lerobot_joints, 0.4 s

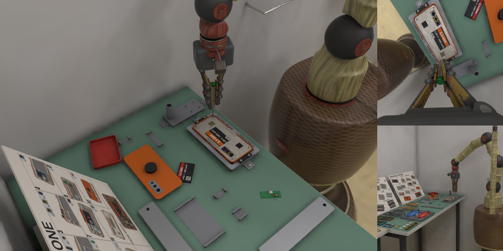R joints 9 -9 28 109 0 52 101, 449 -68 941, -1 0 -100, 94 -34 -1, 10. Torso joints 95. Base. Camera 843 512 1567, -33 -61 -72, -86 51 -4
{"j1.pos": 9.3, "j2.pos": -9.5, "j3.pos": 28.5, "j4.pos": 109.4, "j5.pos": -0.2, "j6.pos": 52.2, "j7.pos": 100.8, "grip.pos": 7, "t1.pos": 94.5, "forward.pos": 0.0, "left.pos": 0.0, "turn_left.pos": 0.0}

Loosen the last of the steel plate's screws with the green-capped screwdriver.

{"j1.pos": 9.3, "j2.pos": -9.2, "j3.pos": 28.6, "j4.pos": 109.3, "j5.pos": -0.2, "j6.pos": 52.0, "j7.pos": 54.0, "grip.pos": 0, "t1.pos": 94.3, "forward.pos": 0.1, "left.pos": -0.2, "turn_left.pos": 0.0}
